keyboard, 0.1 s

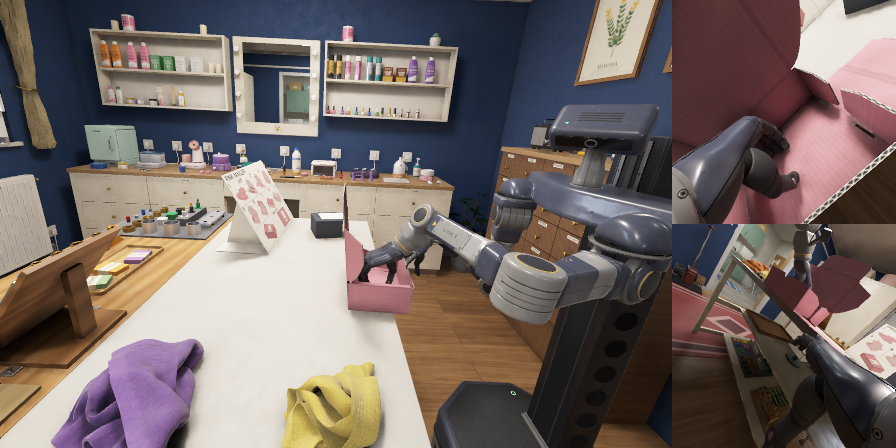R 300 537 1052, -31 89 -35, -58 -46 -67, 96, tips 15 -36 106, 21 130 107, 4 130 108, -13 131 105, -31 125 83. L 135 433 784, 0 100 1, 97 0 -24, 36, tips 16 -21 124, 21 -72 125, 4 -73 125, -12 -73 122, -27 -75 109. Base. Camera 1251, 1 32 95, 100 -5 0

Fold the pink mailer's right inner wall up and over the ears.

R> a5 r13 L> thumb -2 -1 1
